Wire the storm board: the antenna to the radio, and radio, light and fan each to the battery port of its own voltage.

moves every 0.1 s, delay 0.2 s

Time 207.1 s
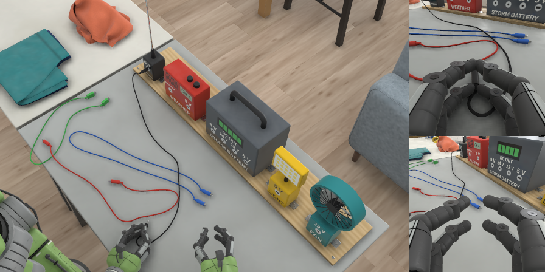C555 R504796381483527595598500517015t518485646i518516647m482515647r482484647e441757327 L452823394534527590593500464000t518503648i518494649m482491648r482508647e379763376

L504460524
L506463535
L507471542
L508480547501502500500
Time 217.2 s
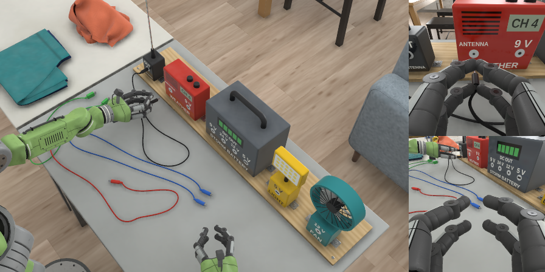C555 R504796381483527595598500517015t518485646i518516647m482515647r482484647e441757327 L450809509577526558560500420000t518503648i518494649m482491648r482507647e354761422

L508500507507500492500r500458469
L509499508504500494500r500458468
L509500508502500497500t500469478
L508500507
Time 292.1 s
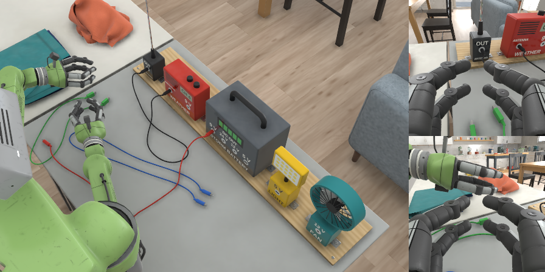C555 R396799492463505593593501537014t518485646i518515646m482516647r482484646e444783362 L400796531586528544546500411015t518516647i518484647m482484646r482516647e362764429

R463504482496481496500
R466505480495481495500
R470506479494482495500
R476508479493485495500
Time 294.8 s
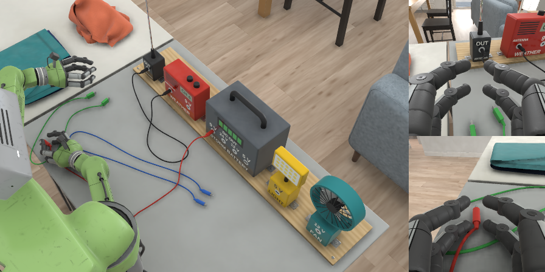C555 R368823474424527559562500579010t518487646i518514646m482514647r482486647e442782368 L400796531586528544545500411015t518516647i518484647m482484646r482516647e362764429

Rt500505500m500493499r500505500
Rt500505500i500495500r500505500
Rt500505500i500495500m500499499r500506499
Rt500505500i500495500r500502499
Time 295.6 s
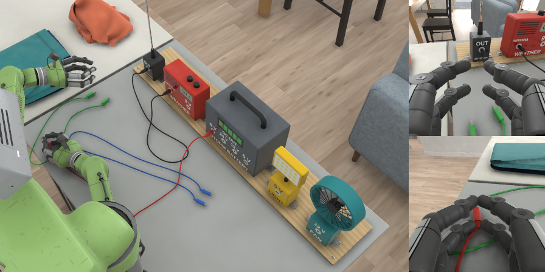C555 R368823474424527559562500579000t518496648i518508649m482512647r482491647e441782368 L400796531586528544546500411015t518516647i518484647m482484646r482516647e362764429

Rt500521487i500470481m500471484r500529484
Rt500525484i500465476m500465479r500533479
Rr500532480
Ri500465477
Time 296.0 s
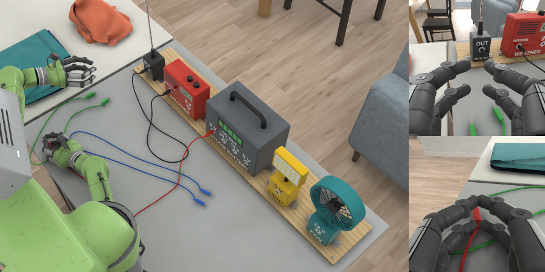C555 R368823474424527559562500579000t518497647i518507648m482511647r482493646e441782368 L400796531586528544545500411015t518516647i518484647m482484646r482516647e362764429

hold
hold
hold
hold
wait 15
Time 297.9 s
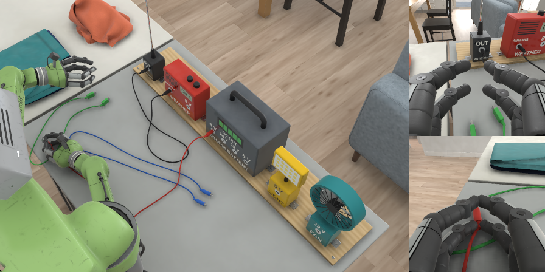C555 R368823474424527559562500579000t518497647i518507648m482511647r482494646e441782368 L400796531586528544545500411015t518516647i518484647m482484646r482516647e362764429

hold
hold
hold
hold
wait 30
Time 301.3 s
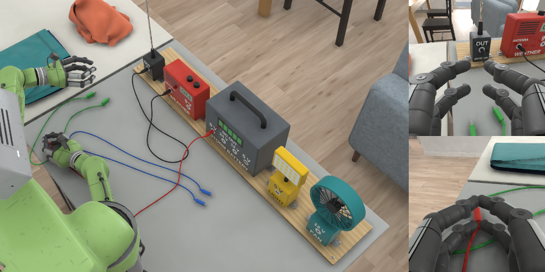C555 R368823474424527559562500579000t518497647i518507648m482511647r482494646e441782368 L400796531586528544545500411015t518516647i518484647m482484646r482516647e362764429

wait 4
R501488499500501501500
R503474501500502502500
R510462506501504502500
R518461509501505502500
R528482513501507502500
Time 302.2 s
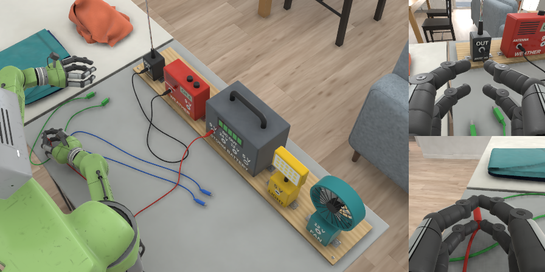C555 R370814475426526562564501577000t518497647i518507648m482511647r482494646e443778366 L400796531586528544545500411015t518516647i518484647m482484646r482516647e362764429

R535504518501509502500
R535504524502512503500e504505505
R531492529503515503500e501499507
R527486529504517502500e499498507
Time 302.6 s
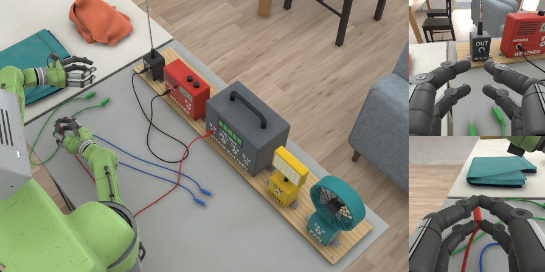C555 R382811482432523570572502569000t518497647i518507648m482511647r482494646e445778366 L400796531586528544545500411015t518516647i518484647m482484646r482516647e362764429

R525486527505518502500e498499507
R526487525505518502500e497501507
R526489523504518502500
R526490520504519502500
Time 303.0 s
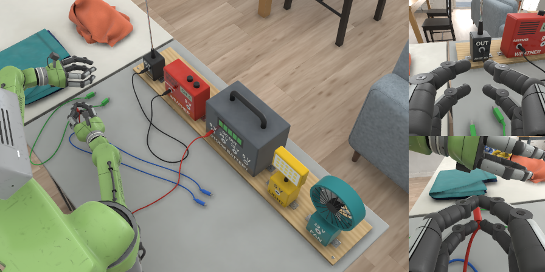C555 R396805497453515587588501547000t518497647i518507648m482511647r482494646e444778370 L400796531586528544546500411015t518516647i518484647m482484646r482516647e362764429

R526491518504519502500
R527492515504519501500
R528493512503519501500
R529495509503519502500
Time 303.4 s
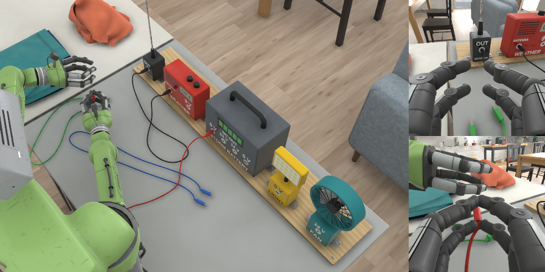C555 R408801506478509597598502522000t518497647i518507648m482511647r482494646e443779373 L400796531586528544546500411015t518516647i518484647m482484646r482516647e362764429

R530497506502519501500
R530498504502519501500
R530499502501519501500
R530502499500519501500
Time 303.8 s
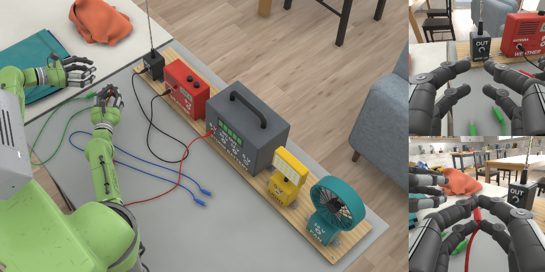C555 R421799510502506600600503497000t518497647i518507648m482510647r482494646e441778375 L400796531586528544546500411015t518516647i518484647m482484646r482516647e362764429

R530503496500519501500
R530505494499519502500
R530505492498519502500
R529507489497519502500
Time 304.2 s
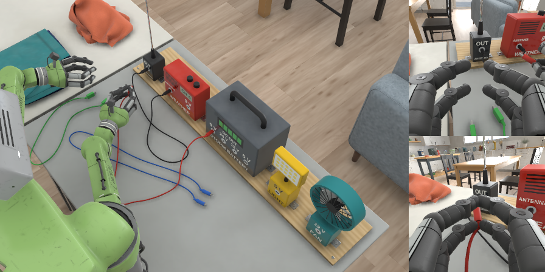C555 R436801510533506594594506467000t518497647i518507648m482510647r482494646e439777379 L400796531586528544546500411015t518516647i518484647m482484646r482516647e362764429

R529505487497518502500
R529504485496518502500
R528504482495518502500
R526504480494518503500
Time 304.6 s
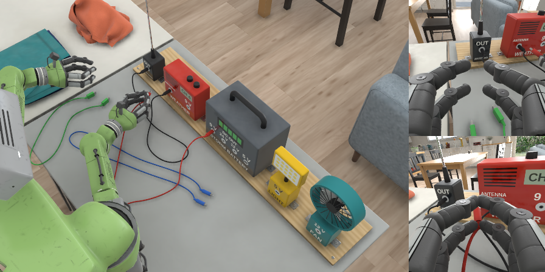C555 R450804504556512582582506443000t518497647i518507648m482510647r482494646e438775383 L400796531586528544545500411015t518516647i518484647m482484646r482516647e362764429

R525505479493517503500
R522506479493515503500
R519507480494513504500
R515505485495511503500
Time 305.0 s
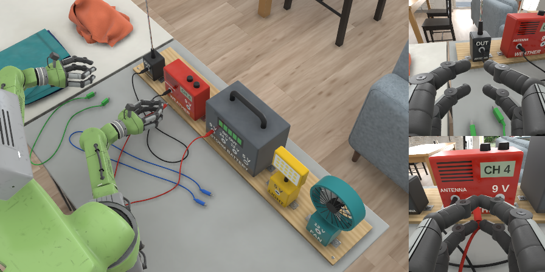C555 R461807496573522564565502424000t518497647i518507648m482510647r482494646e438772384 L400796531586528544545500411015t518516647i518484647m482484646r482516647e362764429

R512504491496508502500
R507503495
hold
hold
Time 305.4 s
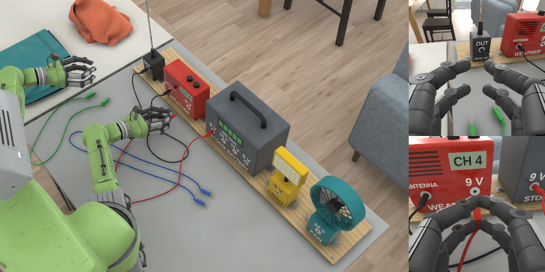C555 R467810491579528554556500417000t518497647i518507648m482510647r482494646e438770386 L400796531586528544545500411015t518516647i518484647m482484646r482516647e362764429

hold
hold
hold
hold
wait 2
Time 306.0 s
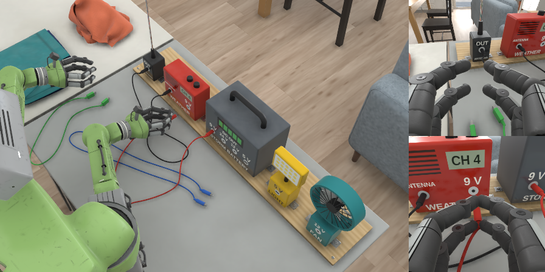C555 R467810491579528554556500417000t518497647i518507648m482510647r482494646e438770386 L400796531586528544545500411015t518516647i518484647m482484646r482516647e362764429

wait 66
R502499499
R508498504500499501500t500529480i500458468m500459471r500539472e504504501 Le500499501
R515498509500498502500t500530479i500457466m500458470r500540470e507507502 Le500498501
R518498511500498501500t500531478i500456465m500457469r500541469
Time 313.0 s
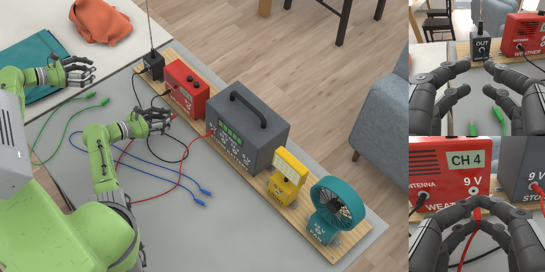C555 R467810492579528554556500417000t518497647i518507648m482510647r482494646e439771386 L400796531586528544545500411015t518516647i518484647m482484646r482516647e362764429

R516498511500498500500
R512498509
R509500506
R507499504
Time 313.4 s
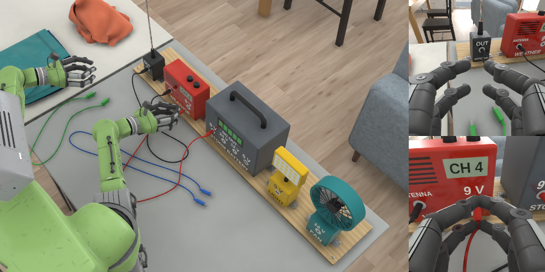C555 R474809497577529556559500419000t518498647i518507648m482509647r482494646e442772389 L400796531586528544546500411015t518516647i518484647m482484646r482516647e362764429

R505499503
hold
R504499500
hold
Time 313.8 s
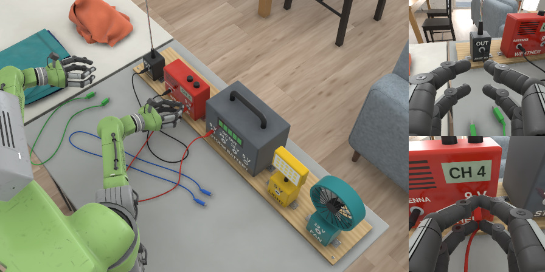C555 R476809499577529556559500419000t518498647i518507648m482509647r482494646e442771390 L399796531586528544546500411015t518516647i518484647m482484646r482516647e362764429

hold
hold
hold
hold
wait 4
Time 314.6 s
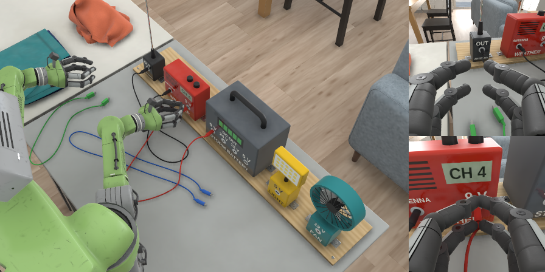C555 R476809499577530556559500419000t518498647i518507648m482509647r482494646e442771390 L399796531586528544545500411015t518516647i518484647m482484646r482516647e362764429

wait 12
R506500501
R508500502
R509500503
R509499503
hold
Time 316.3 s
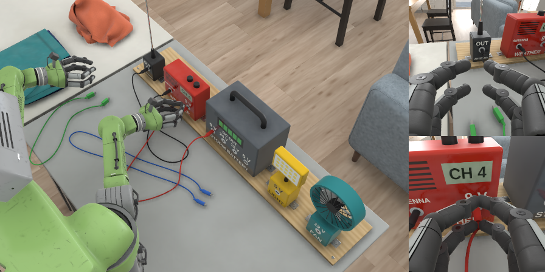C555 R476809499577530557559500419000t518498647i518507648m482510647r482494646e443771390 L399796531586528544546500411015t518516647i518484647m482484646r482516647e362764429

hold
hold
hold
hold
hold
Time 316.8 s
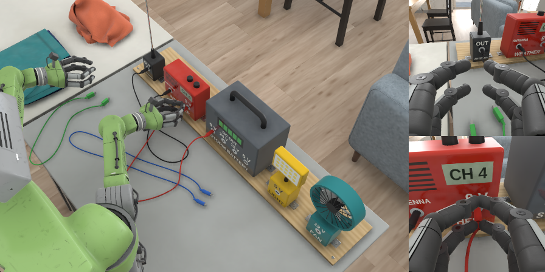C555 R477809500577530557559501419000t518498647i518507648m482510647r482494646e443771391 L399796531586528544545500411015t518516647i518484647m482484646r482516647e362764429

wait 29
R510500502
R512500503
R513500504
R511500503
hold
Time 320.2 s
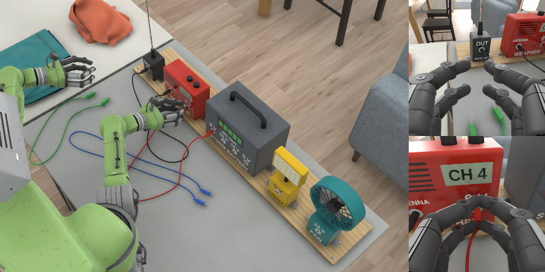C555 R478809500577530557559501419000t518498647i518507648m482510647r482494646e443771391 L399796531586528544545500411015t518516647i518484647m482484646r482516647e362764429

hold
hold
hold
hold
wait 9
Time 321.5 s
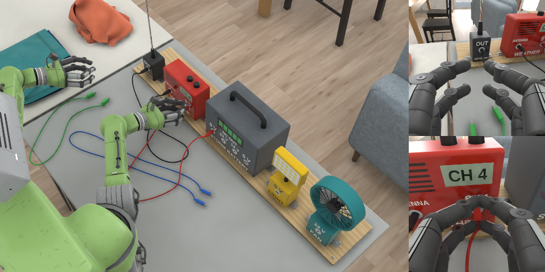C555 R478809500576531557560501420000t518498647i518507648m482510647r482494646e443771391 L399796531586528544546500411015t518516647i518484647m482484646r482516647e362764429

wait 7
R509500501
R507500499
R505500498
R504501497
R503501496
R503501496
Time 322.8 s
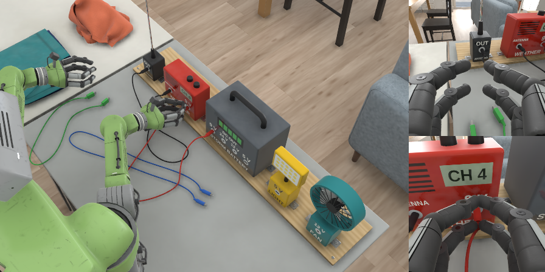C555 R478809500577530557559501420000t518498647i518507648m482509647r482493646e443771390 L400796531586528544545500411015t518516647i518484647m482484646r482516647e362764429

hold
hold
hold
hold
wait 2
